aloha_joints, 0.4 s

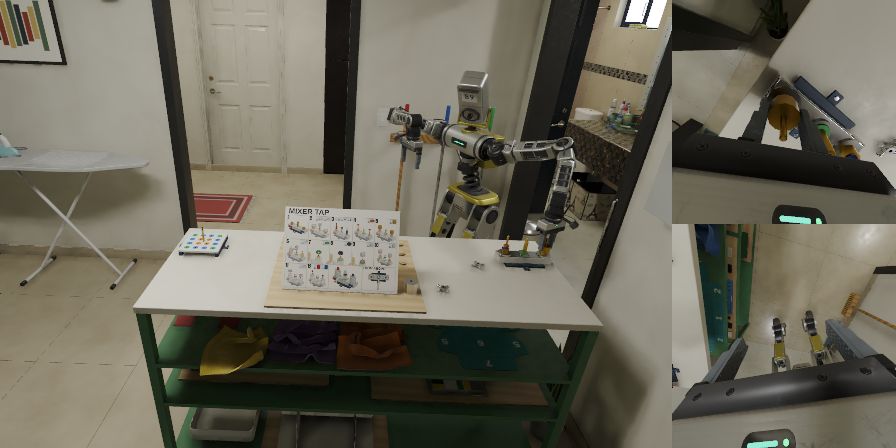R joints 108 13 -87 90 108 -97 79, 405 7 262, 0 0 -100, 0 -100 0, 110. L joints 46 118 -83 86 115 -60 52, 155 663 80, 0 0 -100, 100 -1 0, 40. Torso joints 444. Base. Camera 1621 1707 927, -39 -81 -44, -91 42 3
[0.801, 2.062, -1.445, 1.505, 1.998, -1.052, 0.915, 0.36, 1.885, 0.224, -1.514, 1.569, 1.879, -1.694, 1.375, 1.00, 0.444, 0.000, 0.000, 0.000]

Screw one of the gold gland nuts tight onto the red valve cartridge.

[0.906, 2.060, -1.486, 1.509, 1.935, -1.095, 0.076, 0.29, 1.885, 0.225, -1.514, 1.571, 1.879, -1.694, 1.376, 1.00, 0.444, 0.000, 0.000, 0.000]
